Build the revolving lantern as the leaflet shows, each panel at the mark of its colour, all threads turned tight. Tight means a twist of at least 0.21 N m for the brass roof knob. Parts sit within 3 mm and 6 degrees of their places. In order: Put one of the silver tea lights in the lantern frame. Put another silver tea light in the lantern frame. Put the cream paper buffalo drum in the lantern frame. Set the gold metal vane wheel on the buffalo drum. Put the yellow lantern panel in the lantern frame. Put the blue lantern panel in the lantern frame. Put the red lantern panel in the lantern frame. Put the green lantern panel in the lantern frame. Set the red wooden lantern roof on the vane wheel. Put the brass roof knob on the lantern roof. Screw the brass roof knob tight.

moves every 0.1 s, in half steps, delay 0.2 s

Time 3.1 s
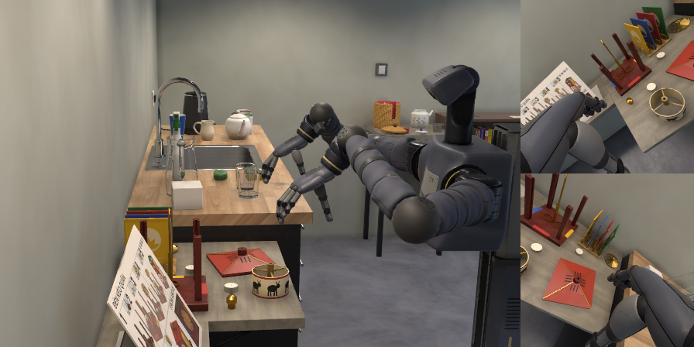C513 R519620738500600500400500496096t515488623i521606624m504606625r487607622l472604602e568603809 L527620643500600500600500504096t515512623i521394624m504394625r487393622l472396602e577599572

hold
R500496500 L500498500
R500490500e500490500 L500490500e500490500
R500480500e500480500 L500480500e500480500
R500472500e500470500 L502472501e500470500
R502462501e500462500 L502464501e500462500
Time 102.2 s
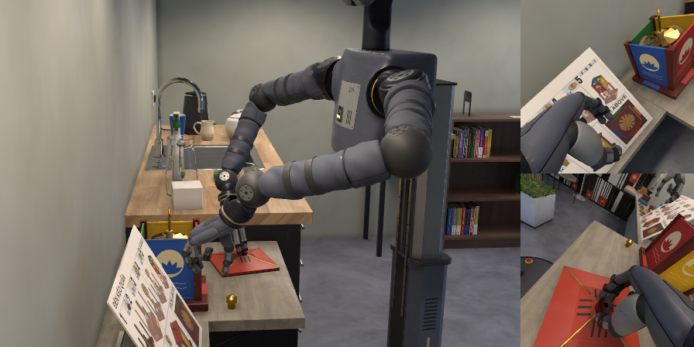C513 R487671726518598494503493400021t515528624i524563625m506565625r490540565l479540559e502566795 L474632590504599514597500474044t515483624i523424626m506423626r490460566l478461559e564559546

Rt501514496r500500497l501501498
Ri499493498l501501498
R500496500t501513497r500500497l501501498
R500478500r500500497l500500498
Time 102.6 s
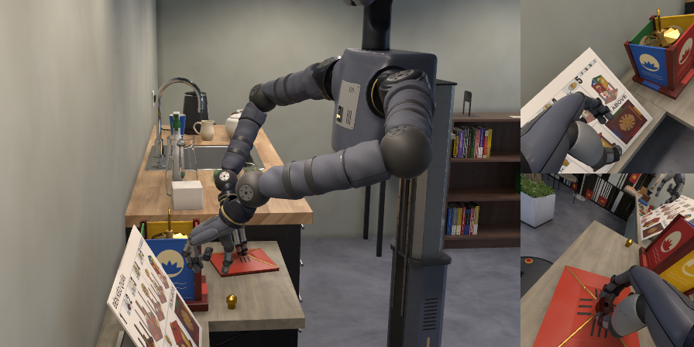C513 R487671726518598494503493400019t515529624i523562625m507564625r490540561l479540555e502566795 L474632590504599514597500474044t515483624i523424626m506423626r490460566l478461559e564559546

R498452499i499494498l500500498
R498426495500502500500t501512497m499494498r500501498l500500498
R495408492500504500500e514444524
R491398484500506500500t501514496m500493498r500501499l500501499e517444523
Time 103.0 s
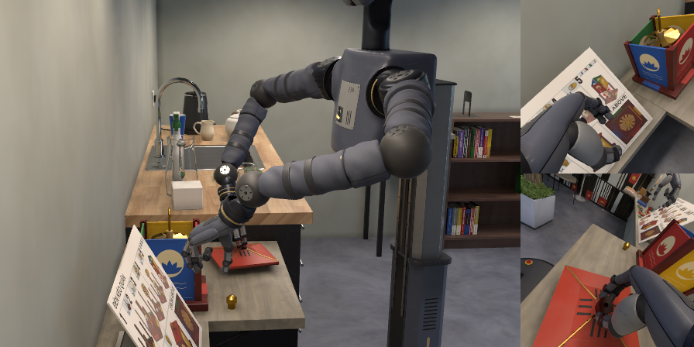C513 R486664726518598494503493400019t515528624i524562625m507564625r490540558l479541553e502563797 L474632590504599514597500474044t515483624i523424626m506423626r490460566l478461559e564559546

R485396477500506500500t501515496r499501499l500501499e517452519
R481400472500504500500i499493498
R476402466500504500500r500501499
R471406457499506497500t500514496i499494498r500501499
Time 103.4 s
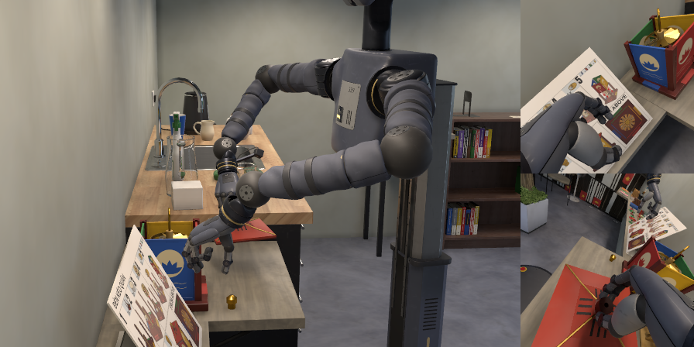C513 R484643722517598493499493400019t515529624i524562625m507564625r490541557l478542551e506551802 L474632590504599514597500474044t515483624i523424626m506423626r490460566l478461559e564559546

R466410453499506497500t500513496m499493497
R462414446500506500500r500501499e469472480
R459420443i499495499e460468468
R457426437500504500500
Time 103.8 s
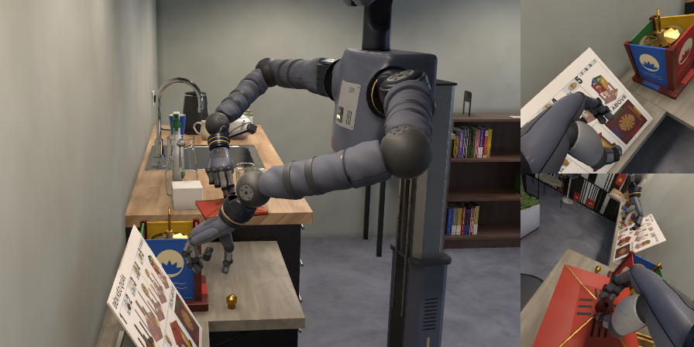C513 R477623713517598492495493400019t514529624i524562625m506564625r490542556l478542551e506546802 L474632590503599513597500474044t515483624i523424626m506423626r490460566l478461559e564559546

R454430434500506500500
R451436429500506500500
R448442426498506499500
R447450423498506499500e446472433
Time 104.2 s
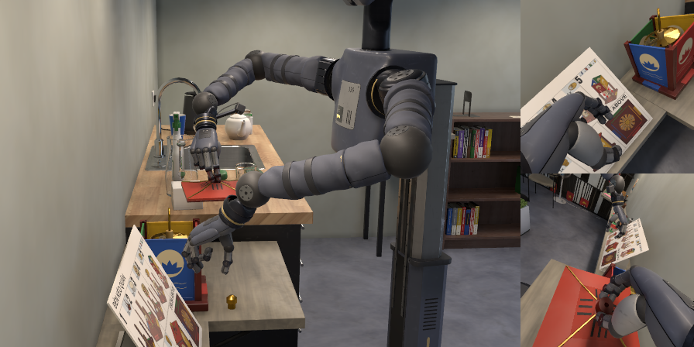C513 R467607699517598492492493401019t515529624i524562625m506564625r490543556l478542551e496540795 L474632590504599514597500474044t515483624i523424626m506423626r490460566l478461559e564559546

R444456420500506500500e448470428
R443464417e450478422
R441472417499506502500
R441488417499506502500
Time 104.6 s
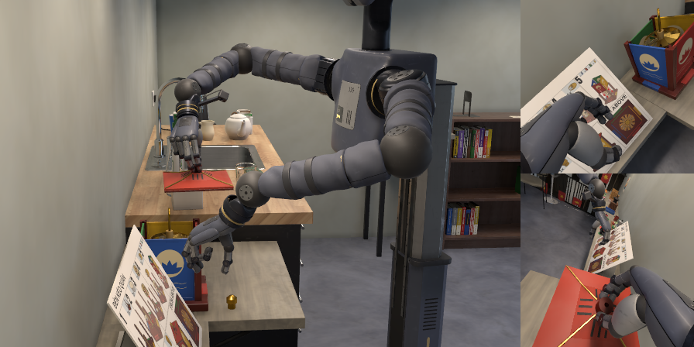C513 R456597682517598491488493401019t515529624i524562625m506564625r490543556l478542551e485534781 L474632590504599513597500474044t515483624i523424626m506423626r490460566l478461559e564559546

R446504421499506502500
R459530443
R474552465500504500500e484524458
R490570488e490530475
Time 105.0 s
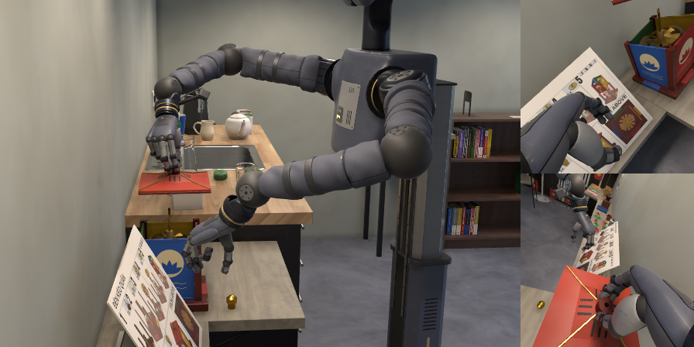C513 R444596665517598491484493402019t515529624i524562625m506564625r490543556l478542551e475533763 L474632590503599513597500474044t515483624i523424626m506423626r490460566l478461559e564559546

R498574499e495536490
R501560503499500502500
R499538502
R500518500
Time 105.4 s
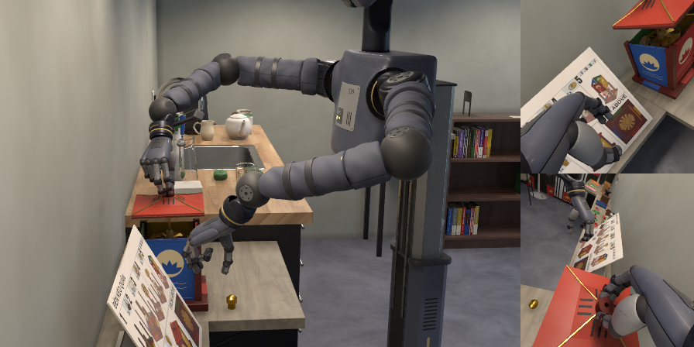C513 R442610662517598491483494402019t515529624i524562625m506564625r490543556l478542551e473540756 L474632590504599514597500474044t515483624i523424626m506423626r490460566l478461559e564559546

hold
hold
hold
hold
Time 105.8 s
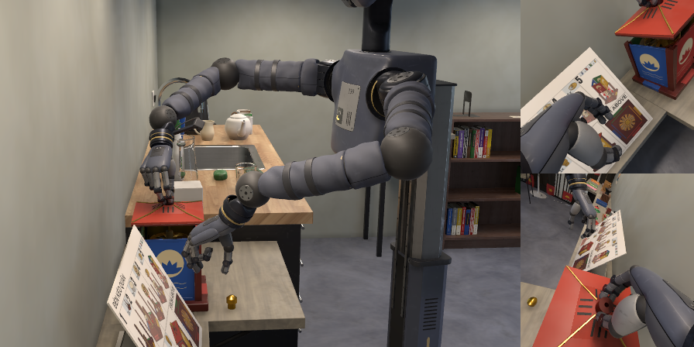C513 R441614662516598490483493402019t515529624i524562625m506564625r490543556l478542551e472543756 L474632590504599514597500474044t515483624i523424626m506423626r490460566l478461559e564559546

hold
R501500503498498499500
R502502501
R502508501
R502510501
R500512500
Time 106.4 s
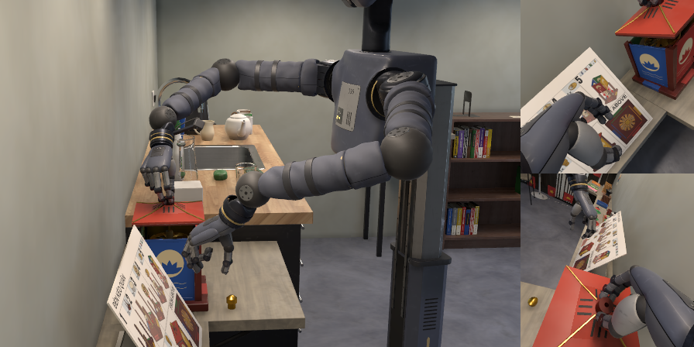C513 R442614662517598490484493402019t515529624i524562625m506564625r490543556l478542551e472544756 L474632590504599514597500474044t515483624i523424626m506423626r490460566l478461559e564559546

R500512500
R500510500
R502508501
hold
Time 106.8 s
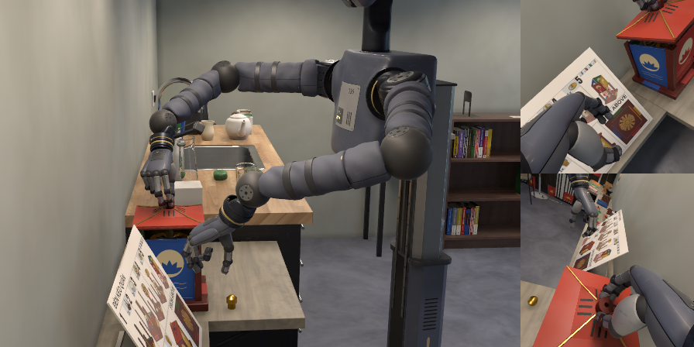C513 R442617662517598490484492402019t515529624i524562625m506564625r490543556l478542551e472546756 L474632590504599514597500474044t515483624i523424626m506423626r490460566l478461559e564559546

hold
hold
R500502500t500512497m500494498
R500506500
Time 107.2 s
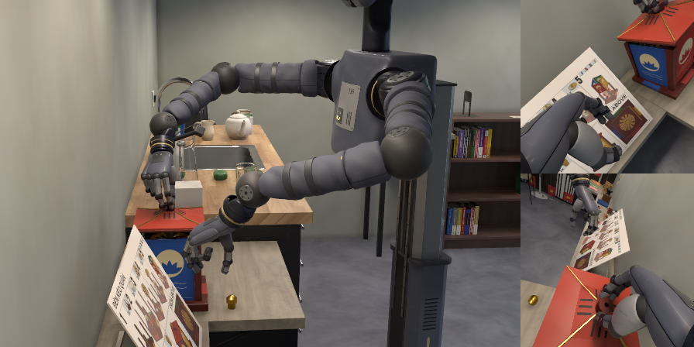C513 R442618662517598490484493402019t515529624i524562625m506564625r490543556l478542551e472547756 L474632590504599514597500474044t515483624i523424626m506423626r490460566l478461559e564559546

R500508500
R500506500
R500506500
R500508500499500502500
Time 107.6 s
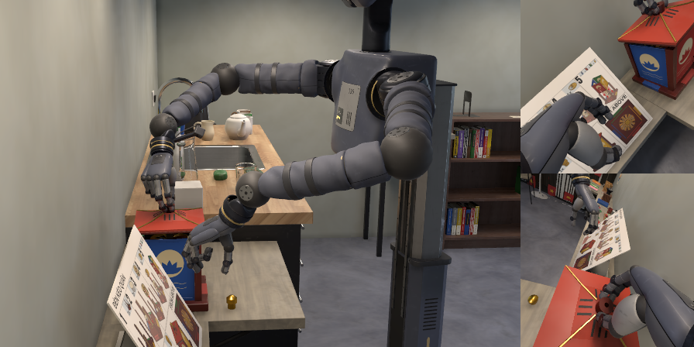C513 R442619662517598490484493402019t514529624i524562625m506564625r490543556l478542551e472547756 L474632590504599514597500474044t515483624i523424626m506423626r490460566l478461559e564559546

R502512501
R502512501
R500510500
R500508500
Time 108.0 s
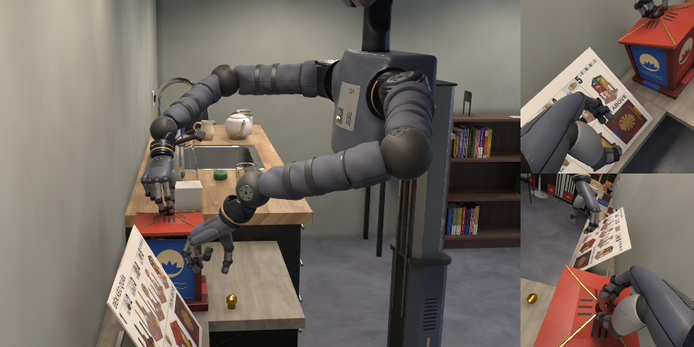C513 R442621662516598490484492402019t514529624i524562625m506564625r490543556l478542551e472549755 L474632590504599514597500474044t515483624i523424626m506423626r490460566l478461559e564559546

R500508500
R500508500
R500504500
hold
